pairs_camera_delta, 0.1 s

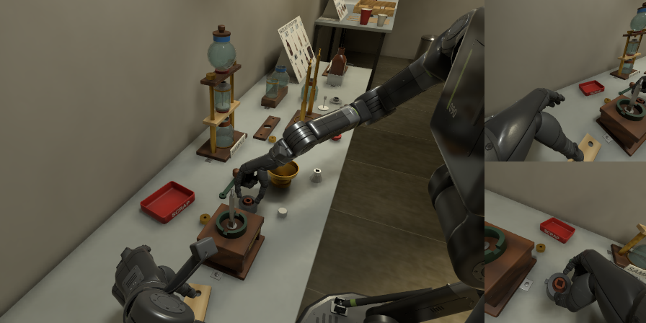R 18 99 898, -16 94 29, -91 -26 32, 25, tips 15 19 125, 15 74 126, 6 44 74, -10 40 66, -22 39 60. L -135 196 557, 18 37 91, 80 49 -35, 96, tips 15 12 123, 21 -106 124, 4 -106 125, -13 -107 122, -28 -104 102. Base. Camera 650, 2 -81 -58

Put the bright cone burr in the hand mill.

R: position x=+0 y=-8 z=-6 grip=-1 thumb thumb_x=+1 thumb_y=+0 thumb_z=+0 index index_x=+0 index_y=+0 index_z=+0 middle middle_x=-1 middle_y=+0 middle_z=+0 ring ring_x=+0 ring_y=+1 ring_z=-1 little little_x=+0 little_y=+0 little_z=-1 | L: position x=+0 y=+0 z=+0 | base forward=+0 left=+0 turn_left=+0.0
